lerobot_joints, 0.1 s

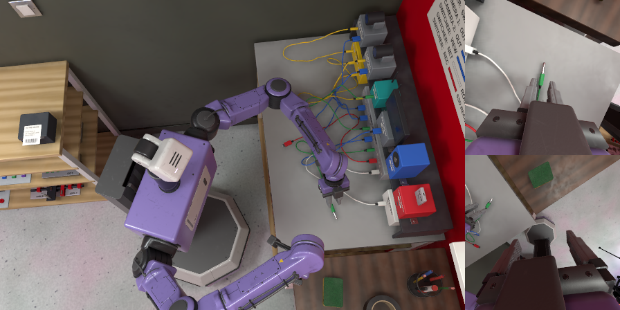R joints 140 25 65 81 92 120 -172, 491 -114 308, 0 0 -100, -1 -100 0, 94. L joints 77 50 107 99 -67 -90 17, 567 162 65, 21 -32 -92, -83 -56 0, 25. Torso joints 687. Base. Camera 423 -271 1528, -17 32 -93, 95 30 -7
{"right_j1.pos": 139.9, "right_j2.pos": 25.3, "right_j3.pos": 64.8, "right_j4.pos": 81.0, "right_j5.pos": 92.1, "right_j6.pos": 120.2, "right_j7.pos": -172.2, "right_grip.pos": 100, "left_j1.pos": 77.2, "left_j2.pos": 50.1, "left_j3.pos": 106.8, "left_j4.pos": 98.7, "left_j5.pos": -66.8, "left_j6.pos": -90.5, "left_j7.pos": 17.3, "left_grip.pos": 26, "t1.pos": 687.0, "forward.pos": 0.0, "left.pos": 0.0, "turn_left.pos": 0.0}

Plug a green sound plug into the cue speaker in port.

{"right_j1.pos": 139.9, "right_j2.pos": 25.3, "right_j3.pos": 64.8, "right_j4.pos": 81.0, "right_j5.pos": 92.1, "right_j6.pos": 120.3, "right_j7.pos": -172.2, "right_grip.pos": 100, "left_j1.pos": 76.6, "left_j2.pos": 50.4, "left_j3.pos": 107.1, "left_j4.pos": 98.9, "left_j5.pos": -67.3, "left_j6.pos": -89.4, "left_j7.pos": 16.7, "left_grip.pos": 26, "t1.pos": 687.0, "forward.pos": 0.2, "left.pos": 0.0, "turn_left.pos": 0.0}
